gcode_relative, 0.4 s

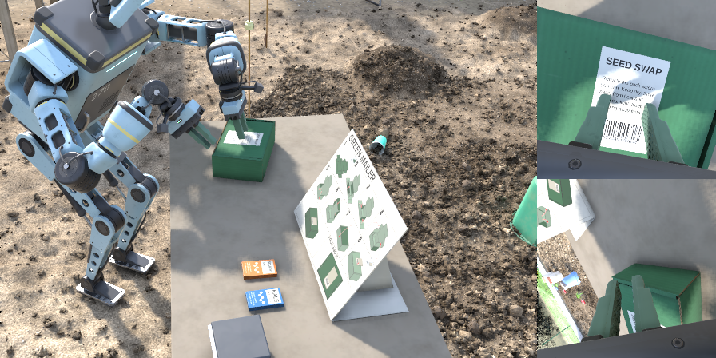R 601 -191 961, 69 18 -70, -68 -18 -71, 14. L 617 -11 902, 24 7 -97, 25 -97 0, 36. Base. Camera 1399 -1551 1948, -33 74 -58, 91 42 1

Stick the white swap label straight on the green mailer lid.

T2 G91 G1 X-0.6 Y-0.1 Z-15.0
